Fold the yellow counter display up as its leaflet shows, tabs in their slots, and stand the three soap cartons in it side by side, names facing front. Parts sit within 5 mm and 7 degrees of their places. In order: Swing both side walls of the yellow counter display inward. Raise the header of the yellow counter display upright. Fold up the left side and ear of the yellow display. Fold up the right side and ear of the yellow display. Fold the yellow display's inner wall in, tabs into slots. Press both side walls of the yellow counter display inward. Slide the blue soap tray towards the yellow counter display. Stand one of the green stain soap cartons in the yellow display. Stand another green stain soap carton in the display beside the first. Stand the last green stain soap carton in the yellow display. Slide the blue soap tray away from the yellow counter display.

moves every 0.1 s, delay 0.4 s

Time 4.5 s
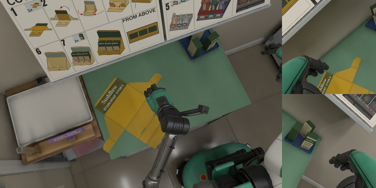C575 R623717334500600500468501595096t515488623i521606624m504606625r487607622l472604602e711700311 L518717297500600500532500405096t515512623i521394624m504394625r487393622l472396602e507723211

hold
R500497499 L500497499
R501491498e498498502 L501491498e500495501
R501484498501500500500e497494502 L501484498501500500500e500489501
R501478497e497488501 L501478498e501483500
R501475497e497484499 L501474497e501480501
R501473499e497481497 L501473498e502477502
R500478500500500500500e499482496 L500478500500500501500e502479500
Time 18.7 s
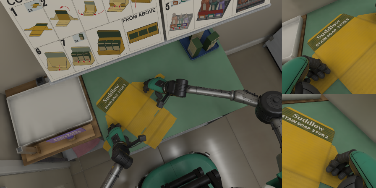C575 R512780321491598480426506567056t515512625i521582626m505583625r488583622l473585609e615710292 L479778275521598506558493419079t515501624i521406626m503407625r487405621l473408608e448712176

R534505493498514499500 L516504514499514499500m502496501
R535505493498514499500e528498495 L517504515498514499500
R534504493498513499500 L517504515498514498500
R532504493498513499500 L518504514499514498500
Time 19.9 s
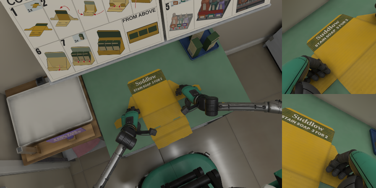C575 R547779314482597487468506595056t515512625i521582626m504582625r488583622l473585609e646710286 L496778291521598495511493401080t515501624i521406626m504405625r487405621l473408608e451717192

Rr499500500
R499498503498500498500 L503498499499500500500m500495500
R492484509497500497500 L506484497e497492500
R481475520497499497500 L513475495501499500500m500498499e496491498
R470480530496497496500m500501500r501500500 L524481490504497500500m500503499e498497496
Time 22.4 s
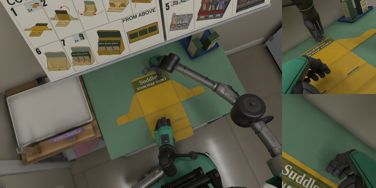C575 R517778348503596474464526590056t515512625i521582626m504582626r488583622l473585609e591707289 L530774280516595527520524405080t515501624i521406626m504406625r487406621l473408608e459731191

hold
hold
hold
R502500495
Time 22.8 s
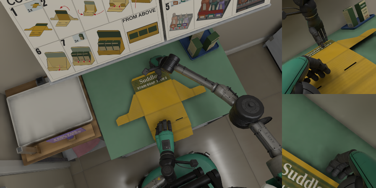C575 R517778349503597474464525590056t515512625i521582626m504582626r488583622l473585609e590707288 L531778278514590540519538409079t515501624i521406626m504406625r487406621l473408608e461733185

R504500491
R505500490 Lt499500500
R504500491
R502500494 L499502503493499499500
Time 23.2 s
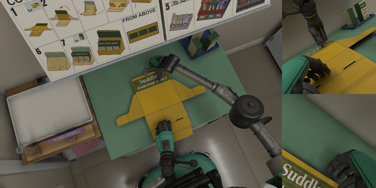C575 R517778349503597474464525590056t515512625i521582626m504582626r488583622l473585609e590707288 L531779279514591540519537409080t515501624i521406626m504406625r487406621l473408608e461734185

L498503505486500497500
L498502506481500496500t499499500
L499501504480500496500
L500501503481500497500
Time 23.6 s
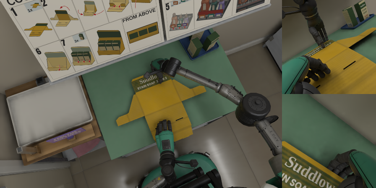C575 R518779345503597474465525590056t515512625i521582626m504582626r488583622l473585609e596708290 L531779279514591539519537409080t515501624i521406626m504406625r487406621l473408608e461734185

L500501502484501497500
L500502501490501498500t499498501e499494512
Lt500499501
Lt501500500m499501501
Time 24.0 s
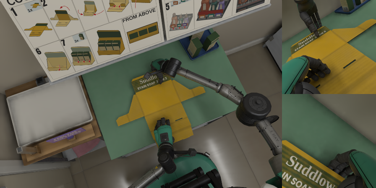C575 R519779345503597474465525590056t515512625i521583626m504582626r488583622l473585609e597708290 L530780280519597515521511403081t515502624i521406626m504405625r487406621l473408608e460731192

Ri500499500 L501505498r500499500
R500498500 L501505498498500499500
R501492499
R501484497e510490505
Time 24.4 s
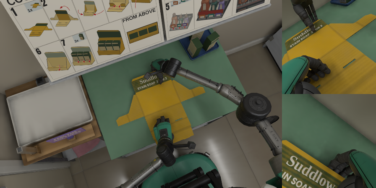C575 R519778344503597474464525590056t515512625i521583626m504582626r488583622l473585609e597708290 L530779280520598504520500402079t514500625i521406626m504405625r487406621l473408608e460729198

R501471492501500501500
R501460486
R502456480501500501500 Lm499501502r500499501
R503458475501500500500
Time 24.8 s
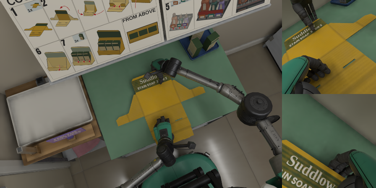C575 R519777344503597474464525590056t515512625i521583626m504582626r488583622l473585609e598708290 L530779280520598504520500402080t515500624i521406626m504405625r487405621l473408608e460729197

R505461471501500500500i500498500
R507464468501500500500e522483504 Lm500502501
R510467465i500500499
R513471463501500501500i500501500l500498500 Lr500500499
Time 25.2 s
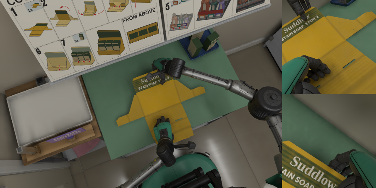C575 R520761338501597476464523591056t515512625i521583626m504582626r488583622l472586609e606702294 L530779280520598505520500402080t515500624i521406626m504405625r487405622l473408608e460729197

R515477460502500501500
R516482458504500502500
R516488456506500502500e522494499
R517493454507499502500
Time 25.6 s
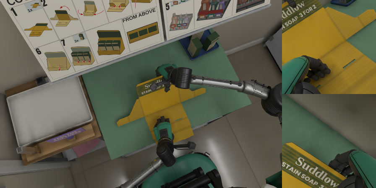C575 R523746324501598479465520591055t515512625i521581625m504582626r488583622l472586609e615695296 L530779280520598505520500402080t515500624i521406626m504405625r488405622l473408608e460729197

R518499453508499503500l500501500
R518504454508500503500
R517511455508500503500
R515514458507500502500e502507499
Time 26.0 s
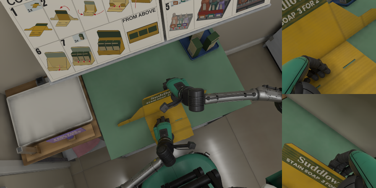C575 R530740307498599487464511593056t515512625i521583625m504583626r488583622l472584609e625693295 L530779280520598505520500402079t515500624i521406626m504405625r488405621l473408608e460729197

R510510473504500501500m501499499e499503500
hold
hold
R499500501
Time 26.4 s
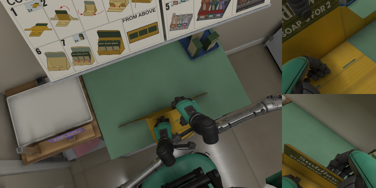C575 R537742288492600500463498593056t515512625i521583625m504583626r488583622l472585609e631695294 L530779280520598505520500402079t515500624i521406626m504405625r488405621l473408608e460729197

Lm499502502
hold
R499503511499500502500r500496500l500496500
R496508530496501504500t501508499i500496500m500498500r500495500l500494500
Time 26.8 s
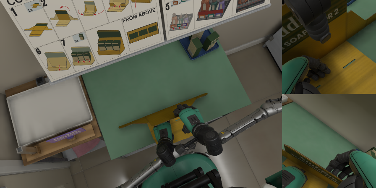C575 R539743284492600502464495593056t515512625i521583625m504582625r488583622l472585609e631696294 L530779280520598505520500402079t515500624i521406626m504405625r488405621l473408608e460729198

R492506545493503507500t501519497i500490499m500495499r500498500l500498500
R488499549491504510500t502530494i500484498m500491499 Lm499503501
R485494549490504511500t500495500i500501500m499499500e509497498
R484496549490504511500
R484501550490504511500t499481503m500504501 Lm500502500
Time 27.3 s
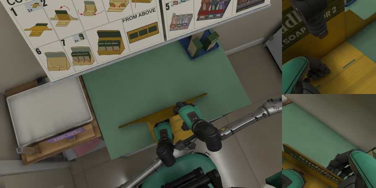C575 R538745289490599500464497593054t515513625i521582626m505582625r488580622l472582609e634696294 L530779280520598505520501402080t515500624i521406626m504405626r488405621l473408608e460729198

R485509548490504512500 Ll499497499
R485515547490504512500
R485521545490505512500
R489519535493504509500
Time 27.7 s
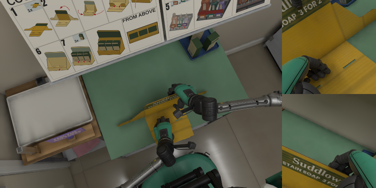C575 R532744308476596487469505595040t516522624i521577625m504578625r488580622l472582609e637696293 L530779280520598505520501402079t515500624i521406626m504406626r488405621l473408608e460729198

R495511517497502505500
R498502505
hold
hold
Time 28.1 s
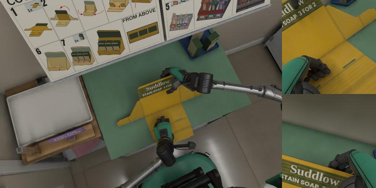C575 R525749326461588474473515595050t515514624i521579625m504579625r488580622l472582609e634702293 L530779280520598505520500402079t515500624i521406626m504405625r488405621l472405607e460729198

Lm499503502
R499503503498501499500t500506500i500495500m500495500r500495500l500494500e497497501
R496506508494502498500e488497503
R495506509494501497500i500495500m500495500r500495500l500494500
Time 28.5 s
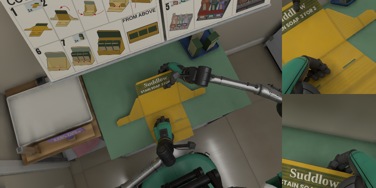C575 R523752331456586473474517595050t515514624i521579625m504579625r488580622l472582609e632704293 L530779280520598505520500402079t515500624i521406626m504405625r488405621l472405607e460729198

R497505506t500504500i500495500m500495500r500495500l500494500
Rt500504500i500495500m500495500r500495500l500494500
R500500500500501500500t500504500i500495500m500495500r500495500l500495500
Rt500504500i500495500m500495500r500495500l500495500
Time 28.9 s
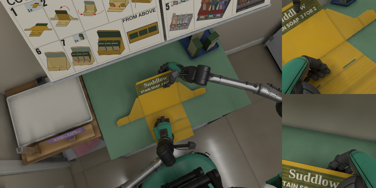C575 R523753332457585470475520595043t515518624i521576625m504576625r488576622l472578609e630703293 L530779280520598505520500402079t515500624i521406626m504406626r488405621l472405607e460729197

Rt500504500i500495500m500495500r500495500l500495500
Rt500505500i500495500m500495500r500495500l500495500
Rt500505500i500495500m500495500r500495500l500495500
Rt500505500i500495500m500495500r500495500l500495500 Lm500502500
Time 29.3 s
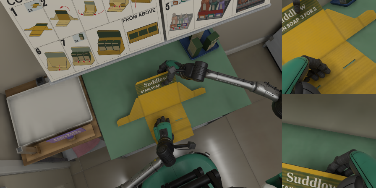C575 R522754333458585468476524594033t515523625i521570625m504570625r488571622l472571609e628703294 L530779280520598505520501402079t515500624i521406626m504406626r488405621l472405607e460729198

Rt500505500i500495500m500495500r500495500l500495500
Rt500505500i500495500m500495500r500495500l500495500
Rt500505500i500495500m500495500r500495500l500495500 Lm499502501
R502496496502499501500t499505500i500494500m500495500r500495500l500495500
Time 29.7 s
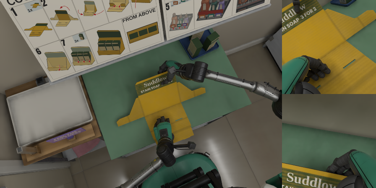C575 R522754333458585468477524594021t515528625i521564625m504564625r488564622l472565609e628703294 L530779280520598505520501402079t515500624i521406626m504406626r488405621l472405607e460729198

R505490488507498504500t499505500i500494500m500495500r500495500l500495500
R508485480511496506500t500505500i500494500m500495500r500495500l500496500
R509484476511495506500t501508497i500495498m500499499r500494500l500495500
R509487475511495505500t502523490i499487494m500496497
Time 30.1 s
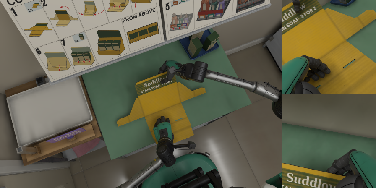C575 R522754333458585468476524594009t516534625i521558626m504558625r488558622l472559609e628703294 L530779280520598505520500402079t515500624i521406626m504405625r488405621l472405607e460729197

R509489475511495504500t505537480i498481490m500493495
R509490475510495504500t505538478i498480489m500492495
R510491475510495504500t505536480i498478489m500492496r501494497l502497499e522498491
R510493474511494504500t504535480r501493496e520497491
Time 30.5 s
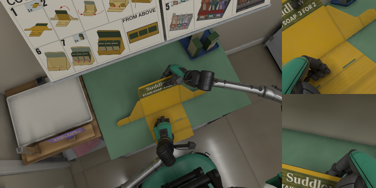C575 R525748326454586477471510595002t515536625i521554626m504552625r488552622l472553609e637702292 L530779280520598505520500402079t515500624i521406626m504405625r488405621l472405607e460729198

R510495473511494503500m501491496e520501490 Lm500503502
R508497479508496502500t504534480i499477488r501494497e516504491
R504498490504498501500e507501496
Rr501495498l499500500
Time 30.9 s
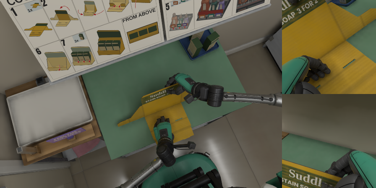C575 R528745316450586487465494593000t516542623i522553625m504552624r488550622l472551609e647703288 L530779280521598505520500402079t515500624i521406626m504405625r488405621l472405607e460729197

Lm499501501
hold
R500502500
R501508500
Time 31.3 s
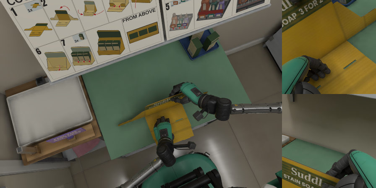C575 R532743308447585494460481590000t515541623i520553625m503551624r488549621l473549609e653703285 L530779280520598505520500402079t515500624i521406626m504406626r488405621l472405607e460729197

R501510500 L501501498m499500501
L501492499
L489484497499496500500
Rt503533481m501491495r501495497l501500500 L470481493501489500500
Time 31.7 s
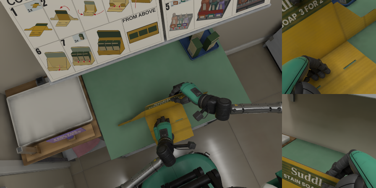C575 R532743308447585494459481589000t516541623i520553625m503551624r488549622l472549609e653703285 L530779280520598505520500402079t515500624i521406626m504407625r488405621l472405607e460729198

L455483489502484500500m501499499
L450485487502482501500e482480470
L450485488502481502500e483478472
L451485490502481502500
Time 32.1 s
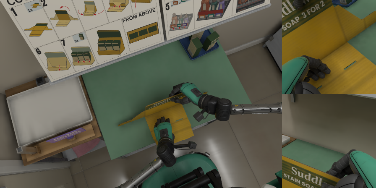C575 R532744308447584494459480589000t516542623i521553625m503551624r488549621l472549609e653703285 L529776279520598504522499402079t515500624i521406626m503406626r488405621l472405607e459728197

L454489495501481501500
L458493503499482500500
Rt502533482r500496498 L462498511498482500500
L465501516497481500500
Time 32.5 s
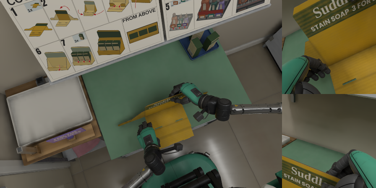C575 R532744308447584494459480589000t516542623i521553625m502551624r488548621l473549609e653703285 L510769274517598512545503411079t515500624i521406626m504406626r488405621l472405607e452721185

L467503519497481500500
L468503521497482500500
Rt501533481m503490494r501495498 L476502516497486500500
L488501508
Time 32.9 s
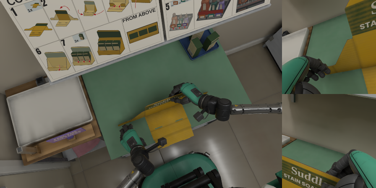C575 R532744308447584494459480589000t516542623i521553625m502551624r488549621l473549609e653703285 L492765275513598516567503426079t515500624i521406626m504405625r488405621l472405607e449716180

hold
Rt500532482m498492496 L500500501
L500500500500499500500
hold
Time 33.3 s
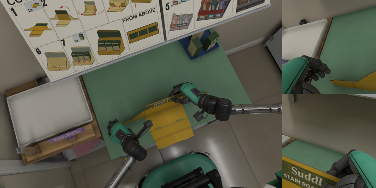C575 R532744308447584494459480589000t516542623i521553625m504551624r487548621l473549609e653703285 L479766282510598515583500444079t515500624i521406626m504405625r488405621l472405607e451719187

L500500501500500500500
Rm499491495r502494497 L500500501
L500502501
L499513500500502500500e499499499
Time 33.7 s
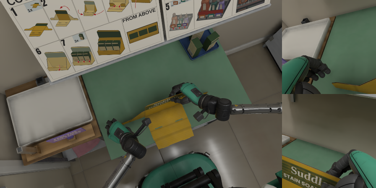C575 R532744308447584494459480589000t517542623i521553625m506551624r487548621l473549609e653703285 L478766282510598515584500446079t515500624i521406626m504405625r488405621l472405607e451719187

L498524500500503501500
Rt499532482m501490494 L498525499
L502520497
L507512493
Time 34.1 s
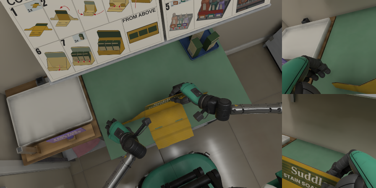C575 R532744308447584494459480589000t516542623i521553625m504551624r488548621l473549609e653703285 L479766282510598515584500446079t515500624i521406626m504405625r488405621l472405607e451719187

L511505490
L513500488
L513499487
L514499485499501500500
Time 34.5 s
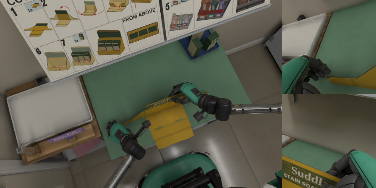C575 R532744308447584494459480589000t516542623i521553625m503551623r488548621l473549609e653704285 L478775282509598515583501444079t515500624i521406626m504405625r488405621l472405607e452721186

L516500484498503501500
L519499485497508503500
Rt499531483m502490494 L521499488497514504500i500501500m500501500
L523500495498518505500e500498502
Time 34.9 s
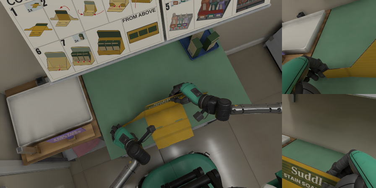C575 R532744308447584494459480589000t516542623i521553625m503551623r488548621l473549609e653704285 L483776277509598515583501444080t515500624i521405626m504405625r488405621l472405607e452722184

L524502503500519506500i501502500e501500508
Rt498531483m503489494 L521502511501519507500
L516503517501519507500
L507501520500519506500
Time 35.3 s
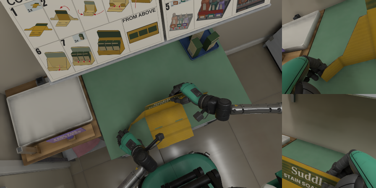C575 R532744308447584494459480589000t516542623i520553625m502551623r488548621l473549609e653704285 L491776270507599511576502436080t515500624i521405625m504405625r488405621l472405607e452722183

L501502518500519505500
L497501511500516503500i500499500
L496499502499511502500
L495489491498506500500
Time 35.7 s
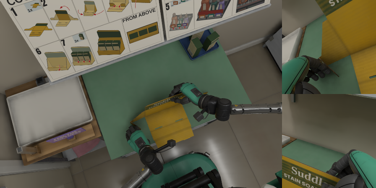C575 R532744308447584494459480589000t516542623i520553625m502550623r488548621l473549609e653703285 L499777274500599510556509418079t515500624i521407625m504406625r488405621l472405607e453723187

Rt497531483i498476487m503488493 L492480484497502499500m500499500
L484475489496500498500
Rm502489493 L476477502495500498500
Rm499492495 L472488521495500498500
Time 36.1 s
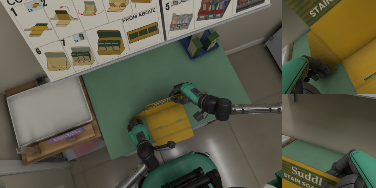C575 R532744308447584494459480589000t516542623i520553625m502550623r488548621l473549609e653703285 L498777278496599509536510407079t515500624i521406625m504406625r488405621l472405607e452720187

Ri497477488m498493496 L474502533495500499500
L486518527497500499500e505506519
Rm500491495 L499526512e505508511
L507522495
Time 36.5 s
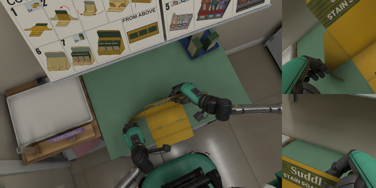C575 R532744308447584494459480589000t516542623i522553625m507551624r488548621l473549609e653703285 L493768274498600505534505406079t515500624i521406625m504406625r488405621l472405607e448713182

L510510486
L512501479
L516499475
L522499476
